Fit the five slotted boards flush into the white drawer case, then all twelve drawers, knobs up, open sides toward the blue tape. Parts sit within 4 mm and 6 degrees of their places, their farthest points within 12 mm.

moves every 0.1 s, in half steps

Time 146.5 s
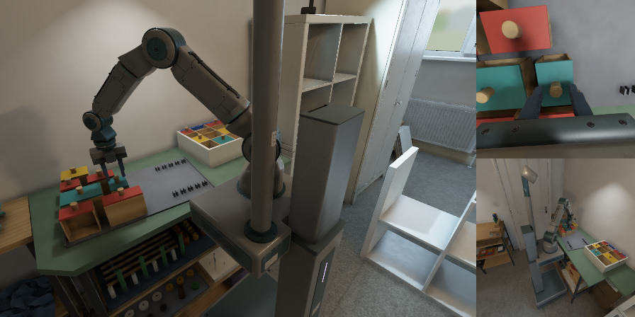C528 R380622446499600499584501555034e448509435

R500522500
R503510500
hold
hold
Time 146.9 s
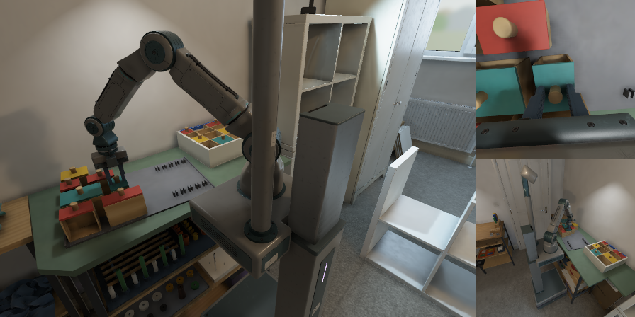C528 R380625446499600499584501555034e447511435

R498498501500500500466
hold
hold
hold
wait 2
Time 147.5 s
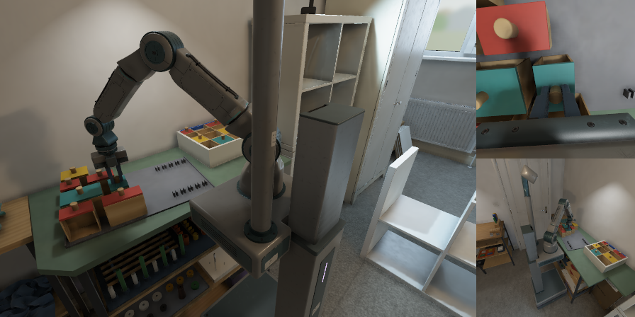C528 R380625446499600499584501555019e447511435

R500484500
R501466502
R509446508
R521432519
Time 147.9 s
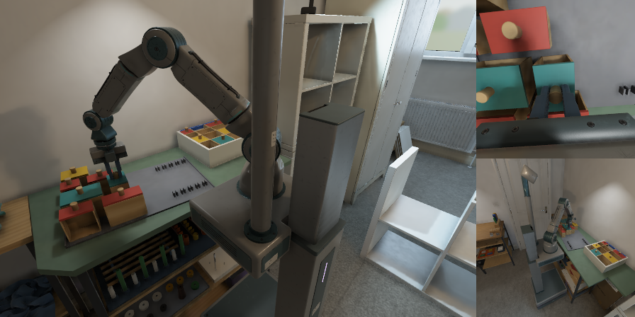C528 R380619447499600499583501555019e450508435

R541424542
R559426563
R575438579499498498500
R583452586499496498500
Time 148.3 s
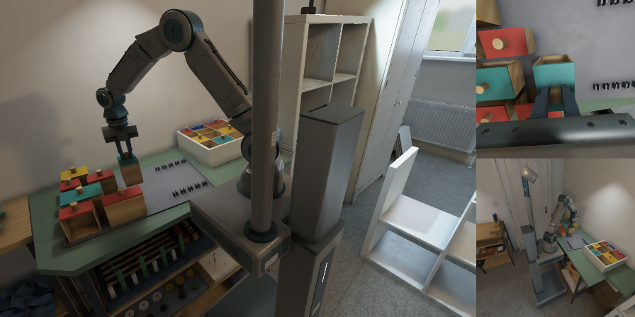C528 R392604460499600499583501556019e463498439

R585468589500496500500
R585478592500496500500
R586486593500494500500
R588490592500494500500
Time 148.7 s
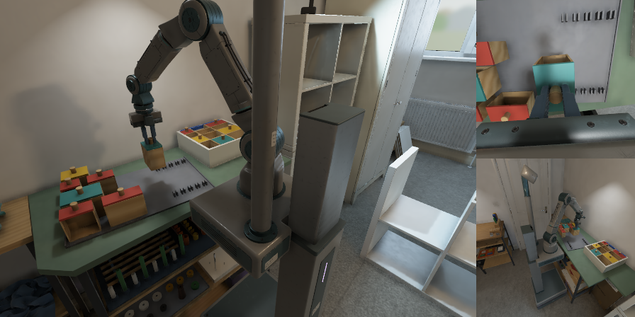C528 R410598479499600499581501559019e475492444

R589492591502494499500
R589490591502496499500
R588488592500496500500
R588486592500494500500
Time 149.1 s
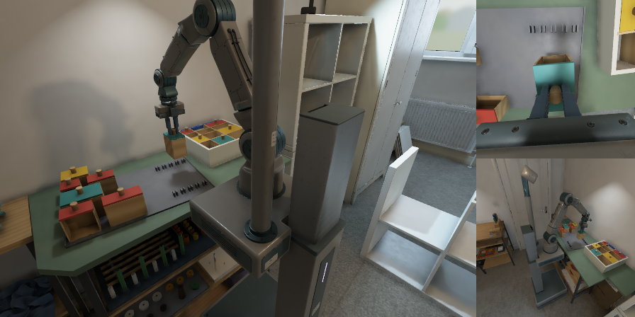C528 R429596499499600500579501562019e483490450

R588484592
R586486590502496499500
R585490589502496499500
R581494587500496500500
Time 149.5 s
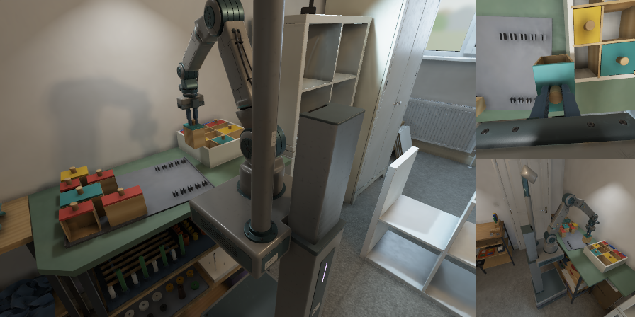C528 R445594517499600500577501564019e489491456

R569504573500498500500
R554514557
R533520535
R517520517
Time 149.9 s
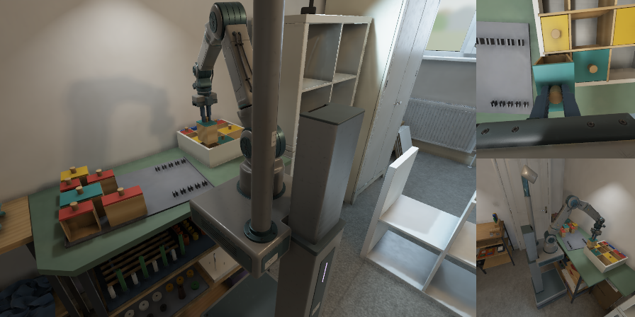C528 R458595531499600500576501565019e491493464

R506512505
hold
hold
hold
hold
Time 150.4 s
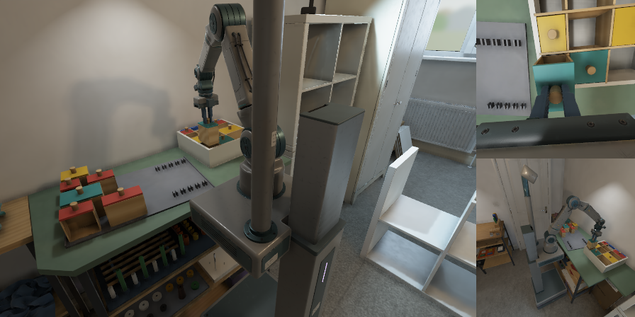C528 R459598533499600500576501565019e491494465

R500508500
R500516500
R499522498
R499522498
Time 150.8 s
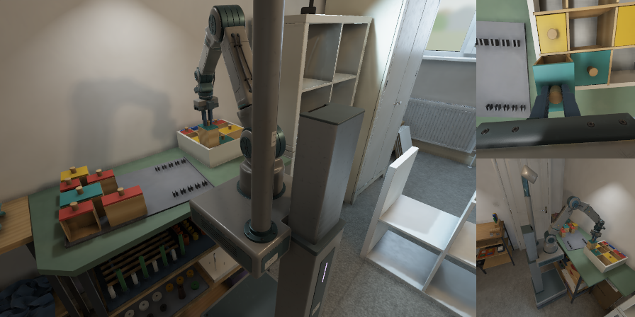C528 R459601533499600500576501565019e490495466

R500526500
R502530499
R500536500
R500542500
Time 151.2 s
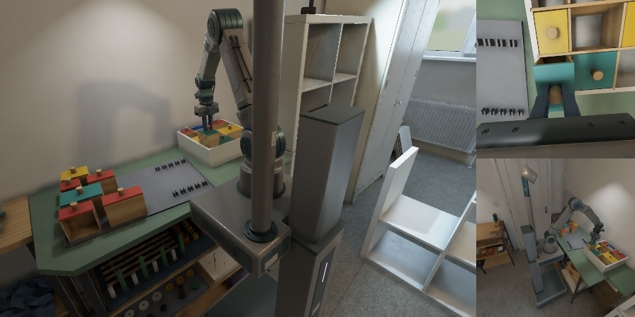C528 R459608533499600500576501565019e489497469

R500550500
R502554499
R502554499
R500550500
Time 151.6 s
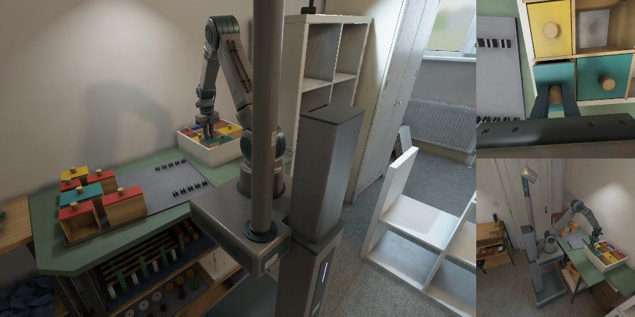C528 R459620532499600500576501565019e486501474

R500540500
R500528500
R500516500
R500510500
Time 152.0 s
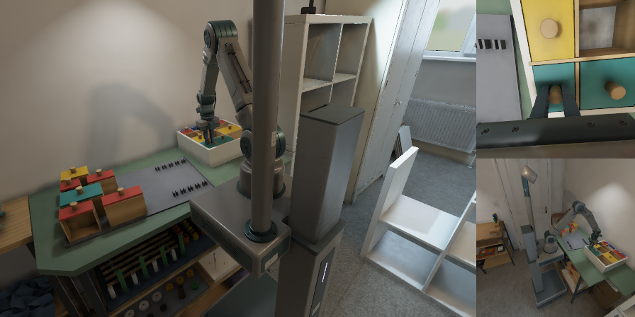C528 R459626533499600500576501565019e484504477

hold
hold
R500500500
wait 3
R500500500500500500523
hold
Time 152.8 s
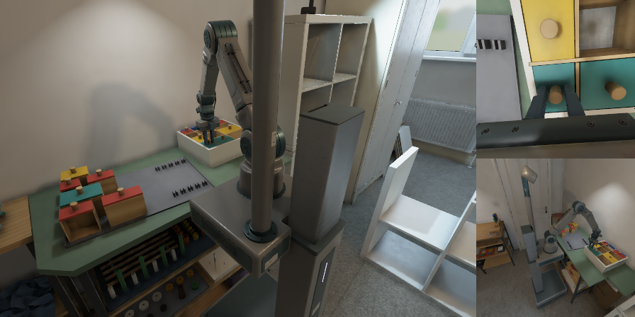C528 R459626533499600500576501565041e484504477

hold
R502500499
hold
R500500500
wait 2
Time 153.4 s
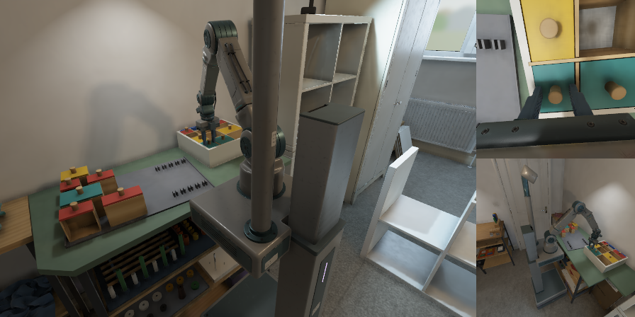C528 R459626533499600500576501565042e484504477

R500482500
R499464498
R485446489
R465440476
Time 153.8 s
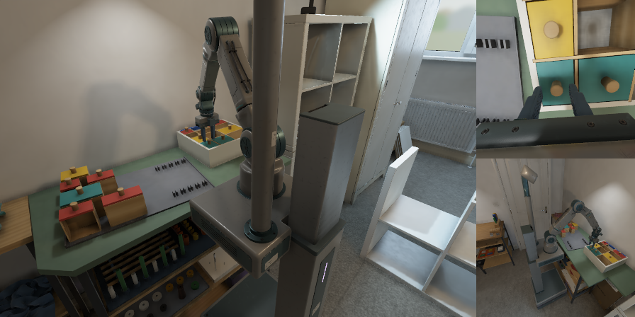C528 R458619532499600500576501565042e485501473

R436450457
R412468441501502502500
R397484431504504502500
R392494428505504504500
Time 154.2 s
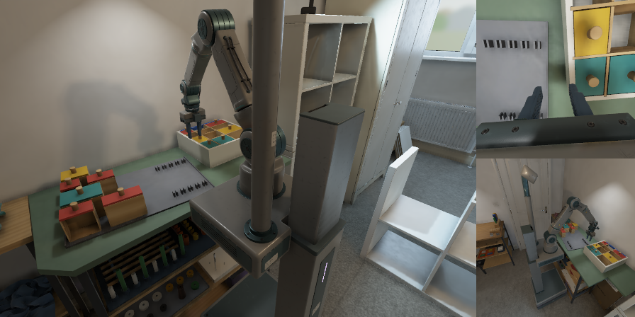C528 R441611520498600501577501564042e481497464

R392500428506504505500
R392500428508504507500
R391500426508504507500
R391498426508506507500
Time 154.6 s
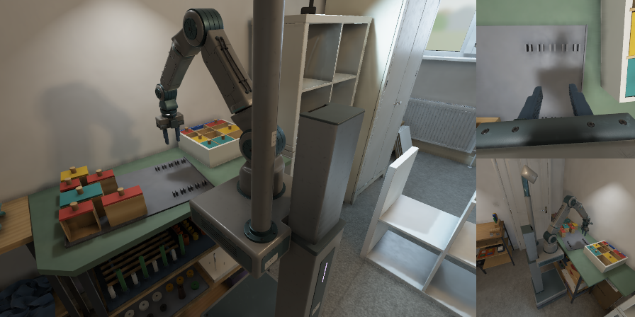C528 R418611504494600507579501562042e472497455

R392500428508506507500
R392500428509504506500
R392500428509504506500
R392498428508504507500
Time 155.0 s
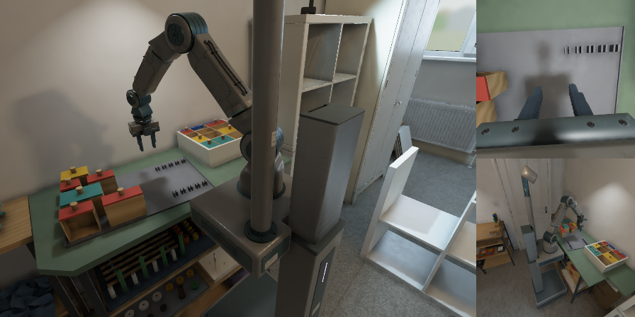C528 R395611488490599513581500558042e461501445

R392498428508504507500
R392500428509504506500
R394500427506504505500
R398500429505502504500
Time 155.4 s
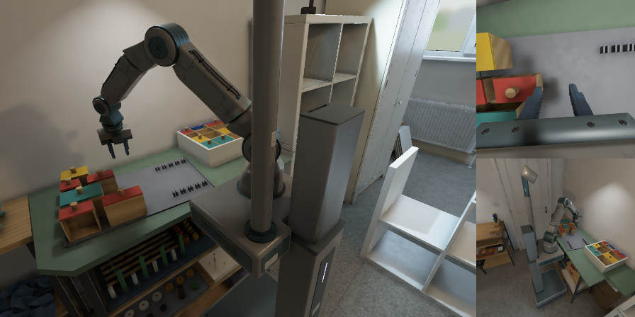C528 R375611474487598518583500556042e449508434

R415506441502502503500
R433512453
R457516469501500502500
R477518485
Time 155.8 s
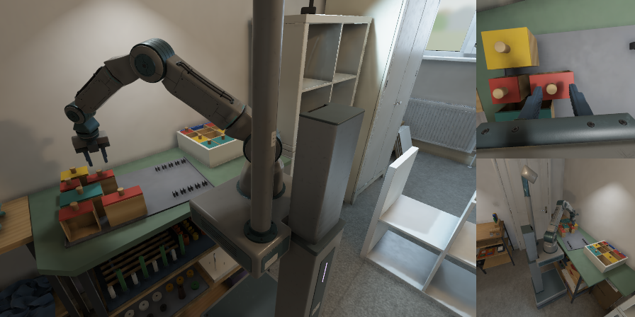C528 R357613461486597520584501555042e441516429

R492512496
hold
hold
hold
R500500500
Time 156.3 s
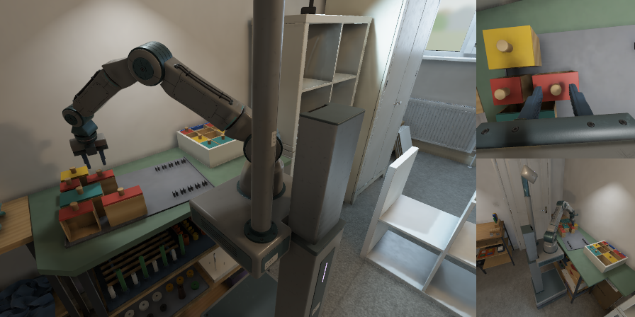C528 R356615460486597520584501555042e440518428

R500506500
R500516500
R500530500
R500540500
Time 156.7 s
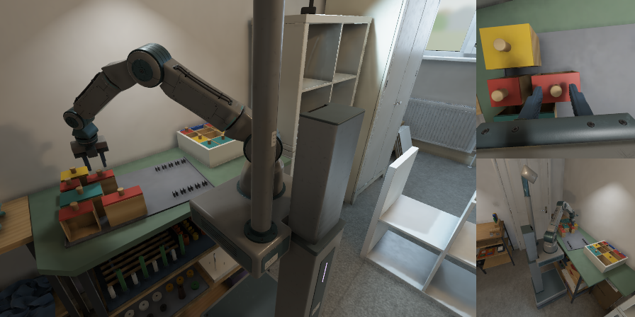C528 R356618460486597520584501555042e439519428

R500538500500498500492
R500528500
R503516500500500500500
hold
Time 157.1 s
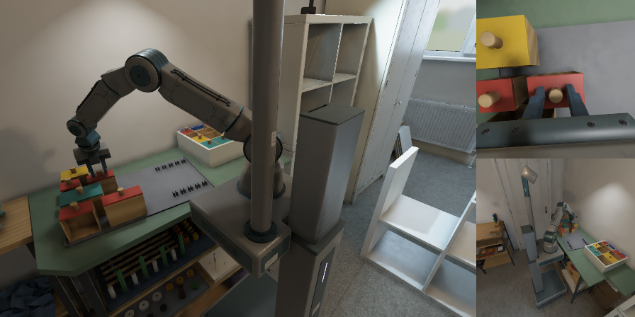C528 R356624460486597520583501555034e437522429

R500500500
R500500500500500500466
hold
hold
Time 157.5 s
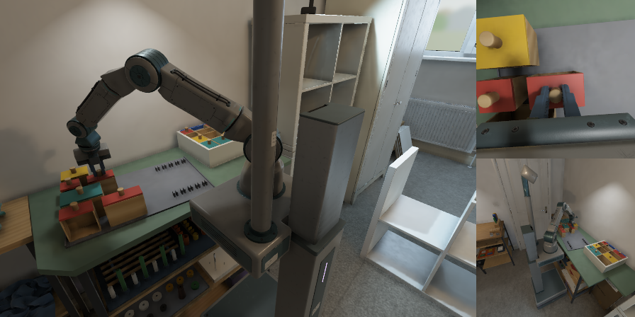C528 R356624460486597520583501555019e437522429

hold
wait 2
R500484500
R500466500
R501442504
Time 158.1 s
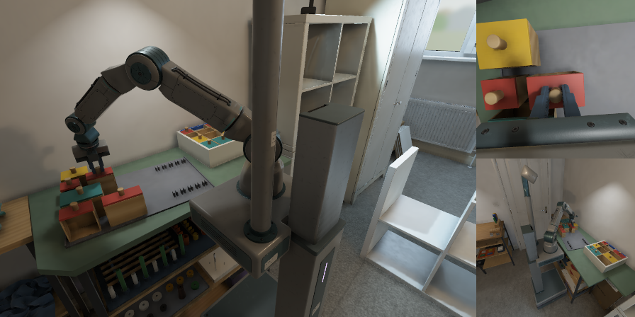C528 R356621460486597520583501555019e438521428

R509426513
R524416537
R541418562
R554430584
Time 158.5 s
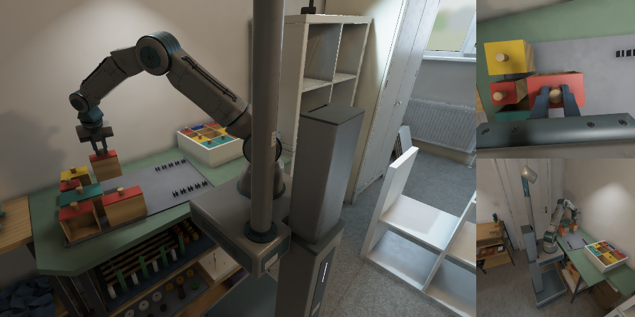C528 R362603470485597520583501555019e445512432

R561446597
R566462603499498498500
R568472606
R569482608500496500500
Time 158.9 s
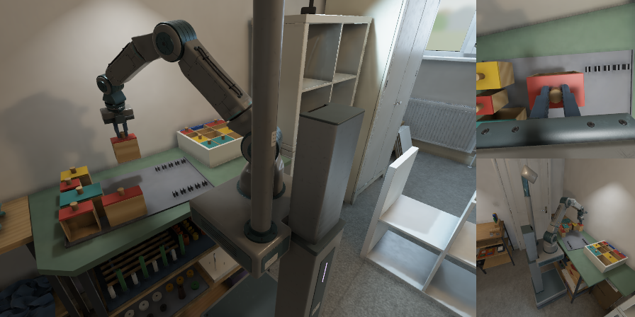C528 R376595492486597520582501557019e455505442

R571490607
R571494607500496500500
R571496609
R571494609500496500500
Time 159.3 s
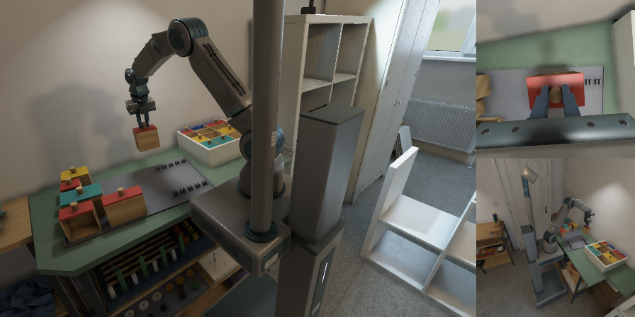C528 R391594516485597519581501559019e462503453

R569492608
R571492607503496500500
R569490608
R568490606500496500500
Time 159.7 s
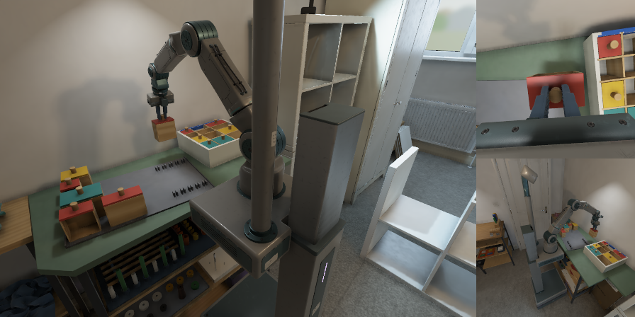C528 R405592539484597520579501561019e468504465

R569490608500496500500
R569490608500496500500
R570490605
R570494605500496500500
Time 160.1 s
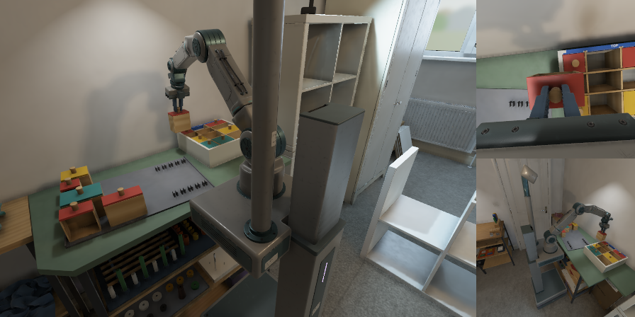C528 R420590562483597519578501563019e474510478

R568496606
R567500605503498500500
R563506600503498500500
R553518583
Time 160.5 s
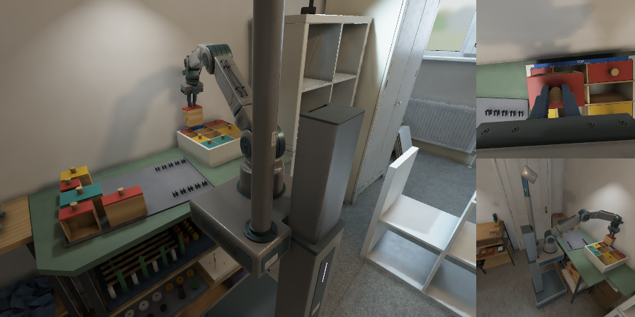C528 R434590585483597519576501565019e480522493

R541530562
R523530538
R510524517
R502512503
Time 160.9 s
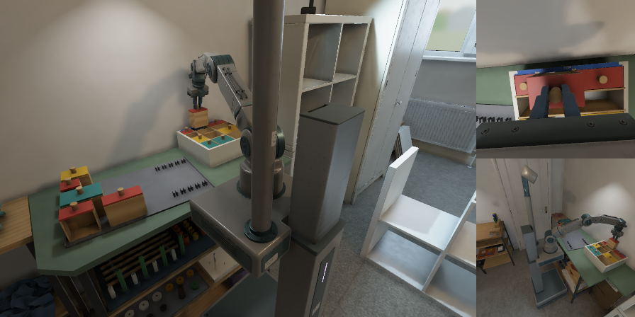C528 R438596592482597519576501564019e482532500

R500504500
hold
hold
R499508498499498498500
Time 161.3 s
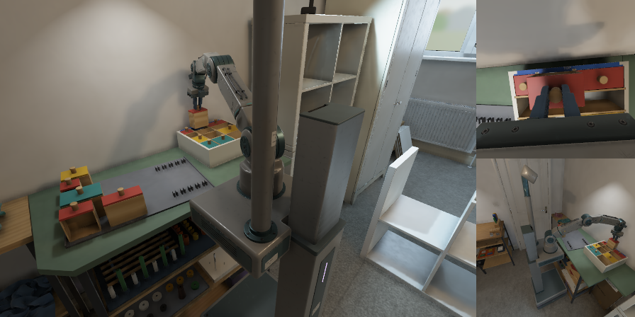C528 R438597592483597519576501564019e482532500

R499516498
R499520498
R500520500
R502526499
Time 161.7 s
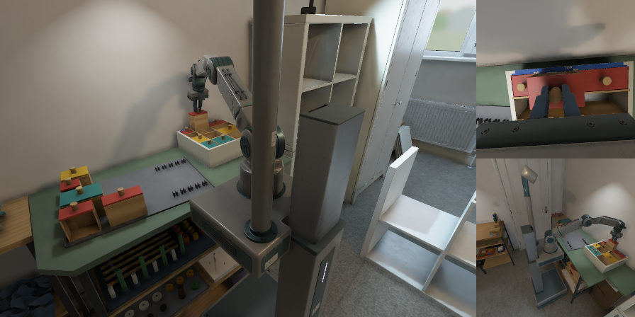C528 R438601592483597519576501565019e481533500

R502532499
R500538500
R500542500
R500548500
